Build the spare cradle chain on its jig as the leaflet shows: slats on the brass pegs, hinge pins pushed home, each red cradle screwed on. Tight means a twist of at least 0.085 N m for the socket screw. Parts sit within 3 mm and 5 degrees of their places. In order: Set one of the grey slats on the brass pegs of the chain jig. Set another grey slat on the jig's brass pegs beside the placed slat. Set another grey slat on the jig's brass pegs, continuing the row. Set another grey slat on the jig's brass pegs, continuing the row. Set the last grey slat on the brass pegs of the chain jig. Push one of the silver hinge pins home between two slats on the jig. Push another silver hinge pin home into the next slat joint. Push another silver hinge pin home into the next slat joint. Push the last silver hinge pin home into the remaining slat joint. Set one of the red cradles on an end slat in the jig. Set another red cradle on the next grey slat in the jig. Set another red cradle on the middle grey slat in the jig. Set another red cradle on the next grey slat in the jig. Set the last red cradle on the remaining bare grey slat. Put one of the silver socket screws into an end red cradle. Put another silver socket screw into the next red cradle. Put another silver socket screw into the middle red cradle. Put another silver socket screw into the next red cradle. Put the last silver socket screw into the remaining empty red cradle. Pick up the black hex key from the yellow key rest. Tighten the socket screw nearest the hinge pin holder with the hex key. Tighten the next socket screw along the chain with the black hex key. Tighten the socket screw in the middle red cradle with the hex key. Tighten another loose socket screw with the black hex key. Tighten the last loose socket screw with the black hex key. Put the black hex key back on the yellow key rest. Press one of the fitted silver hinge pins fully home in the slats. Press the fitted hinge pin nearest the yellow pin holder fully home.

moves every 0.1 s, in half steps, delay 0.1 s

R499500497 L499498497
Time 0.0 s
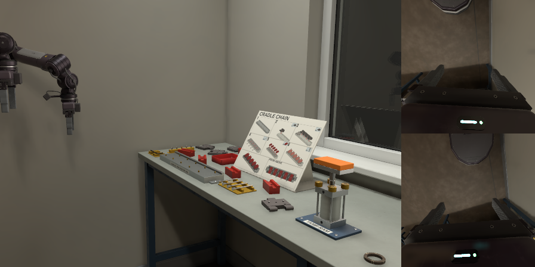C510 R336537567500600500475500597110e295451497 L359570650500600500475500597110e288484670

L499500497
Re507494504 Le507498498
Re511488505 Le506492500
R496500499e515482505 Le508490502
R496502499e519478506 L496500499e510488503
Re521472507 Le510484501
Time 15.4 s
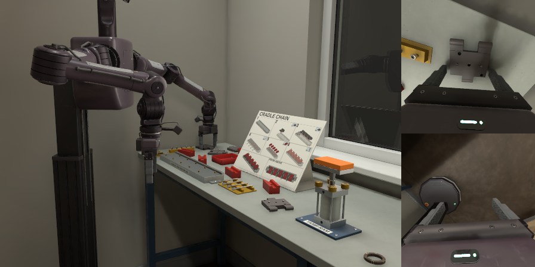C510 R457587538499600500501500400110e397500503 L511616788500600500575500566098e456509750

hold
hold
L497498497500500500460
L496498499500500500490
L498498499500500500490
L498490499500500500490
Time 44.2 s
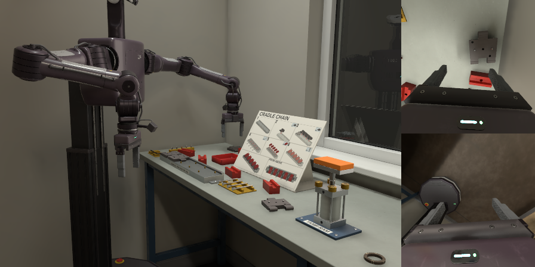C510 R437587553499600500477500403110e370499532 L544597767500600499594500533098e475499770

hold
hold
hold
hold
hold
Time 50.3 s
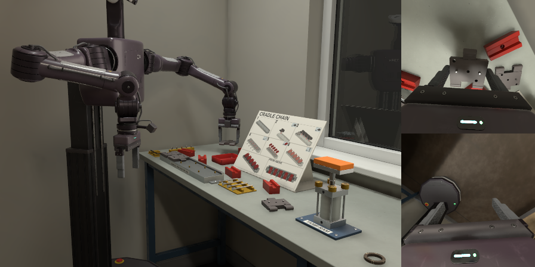C510 R437587552499600500478500403110e370499532 L537601747500600500593501462084e475499770

L470498434499552502500e511492491
L468496435498552499500
L463498438498552499500
L460498439500552500500
L460498439500552500500
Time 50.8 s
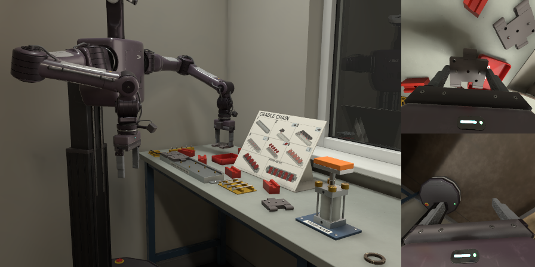C510 R437587552499600500477500403110e370499532 L528601729500600500563500422084e476498769

L458498441499554502500
L455498444499554502500
L452498445500552500500
L452498447498552499500e517494484
L449498448498552499500e518494483
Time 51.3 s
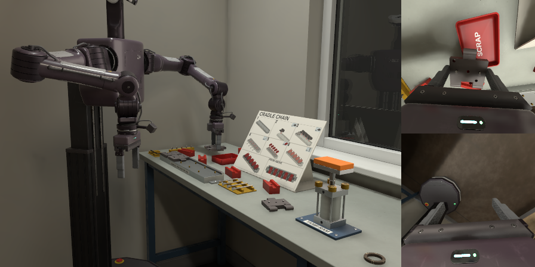C510 R437587552499600500477500403110e370499532 L517601712499600501516501401084e479499766

L449498448500552500500
L447498450500552500500
L447498450499552502500
L446498452499552502500
L446498452498552499500
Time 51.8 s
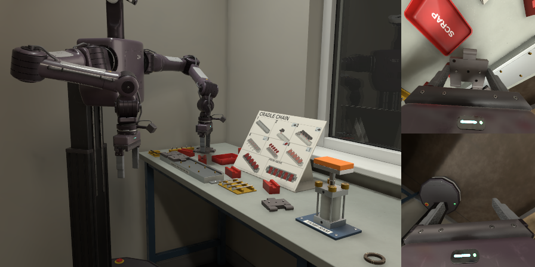C510 R437587552499600500477500403110e370499532 L503601698500600501466501406084e484499761

L448498450498552499500
L448500450500550500500
L450500453500548500500
L453504456500546500500e533504449
L459508462500542500500e529504446
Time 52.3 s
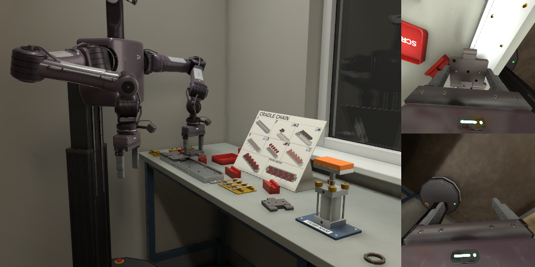C510 R437587552499600500477500403110e370499532 L489601684500600501425501433084e492501750

L470514474500528500500
L481516486497516501500
L491508495497508501500
L497502501
hold
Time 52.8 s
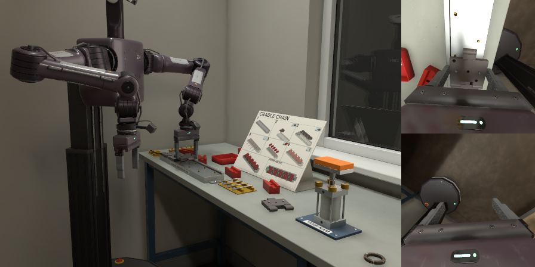C510 R437587552499600500478500403110e370499532 L482604677500600500412500453084e497502742

hold
hold
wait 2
L501500504
hold
hold
